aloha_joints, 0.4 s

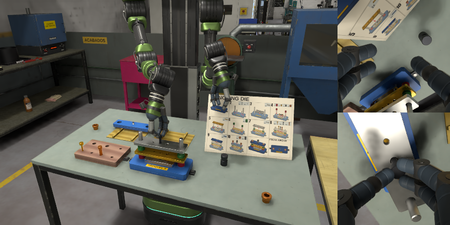R joints -33 46 52 -26 -77 -128, 656 121 1047, -12 4 -99, -94 30 12, 4, tips 0 -8 144, 12 12 146, -12 13 146. L joints 12 5 131 -18 -99 -161, 460 340 1123, 0 0 -100, 77 64 0, 41, tips 0 29 145, 12 -28 146, -12 -29 147. Torso joints 754. Base. Camera 1504 453 1540, -87 -29 -40, -31 95 -2
[0.218, 0.087, 2.290, -0.308, -1.730, -2.812, 0.32, 0.000, 0.029, 0.145, 0.012, -0.028, 0.146, -0.012, -0.029, 0.147, -0.583, 0.811, 0.903, -0.447, -1.351, -2.229, 0.03, 0.000, -0.008, 0.144, 0.012, 0.012, 0.146, -0.012, 0.013, 0.146, 0.754, 0.000, 0.000, 0.000]

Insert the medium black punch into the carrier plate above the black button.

[0.218, 0.092, 2.284, -0.308, -1.731, -2.813, 0.32, 0.000, 0.029, 0.145, 0.012, -0.028, 0.146, -0.012, -0.029, 0.147, -0.584, 0.810, 0.844, -0.457, -1.304, -2.204, 0.00, 0.000, 0.003, 0.139, 0.012, -0.001, 0.141, -0.012, 0.003, 0.142, 0.753, 0.000, 0.000, 0.000]
